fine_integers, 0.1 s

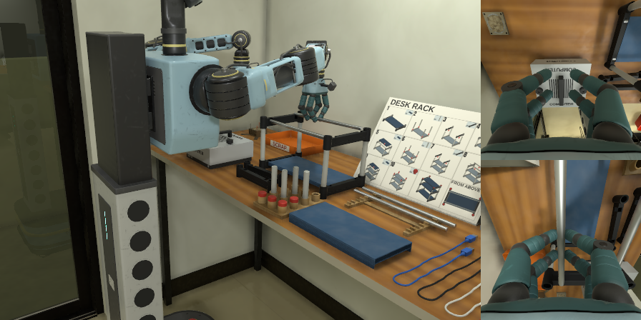R 571 20 974, 0 -3 -100, -100 -3 0, 5, tips 19 -10 130, 19 11 130, -19 11 130, -19 -10 130. L 461 304 999, 1 0 -100, 1 -100 0, 25, tips 19 21 131, 19 -21 131, -19 -21 131, -19 21 131. Base. Camera -438 -1070 1297, 52 80 -31, 84 -54 1
57087,2049,97386,22390,-21716,326,548,1860,-1043,12980,1857,1125,12996,-1857,1123,13011,-1857,-1037,13017,46071,30416,99892,31382,109,81,2538,1858,2065,13109,1857,-2092,13096,-1857,-2080,13080,-1857,2095,13089,0,0,0

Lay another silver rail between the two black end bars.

57128,2448,96929,22432,-21757,255,0,1860,407,12331,1857,-1268,11695,-1857,-1225,11746,-1857,1266,11810,46056,30425,99896,31385,108,87,2550,1858,2006,13119,1857,-2034,13087,-1857,-2089,13074,-1857,2042,13125,-7,-2,1
